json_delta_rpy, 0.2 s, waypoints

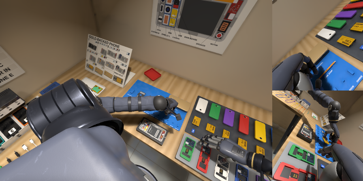R 460 -65 89, -4 26 -97, -13 96 26, 96, tips 15 -12 123, 21 106 124, 4 106 125, -13 107 122, -28 104 102. L 491 210 53, 6 -6 -100, -100 -5 -6, 4, tips 18 -32 106, 18 -61 108, 7 -43 74, -10 -40 66, -22 -39 59. Base. Head 51 51. Camera 97 60 715, 39 49 -78, 78 -62 0

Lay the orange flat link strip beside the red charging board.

{"right": {"position": {"x": 0.1, "y": 0.0, "z": -0.1}, "thumb": {"thumb_x": 0.0, "thumb_y": 0.1, "thumb_z": 0.0}, "ring": {"ring_x": 0.0, "ring_y": -0.1, "ring_z": 0.0}}, "left": {"position": {"x": 13.5, "y": -3.5, "z": -2.2}, "rotation": {"roll": 1.8, "pitch": -0.3, "yaw": 8.5}, "thumb": {"thumb_x": 0.0, "thumb_y": 0.3, "thumb_z": 0.0}, "index": {"index_x": 0.0, "index_y": 0.2, "index_z": 0.0}, "middle": {"middle_x": 0.0, "middle_y": -0.1, "middle_z": -0.3}, "ring": {"ring_x": 0.0, "ring_y": 0.0, "ring_z": -0.4}, "little": {"little_x": 0.2, "little_y": 0.0, "little_z": -0.5}}, "base": {"forward": 0.1, "left": 0.1, "turn_left": 0.0}, "head": {"pan": -0.1, "tilt": 0.0}}
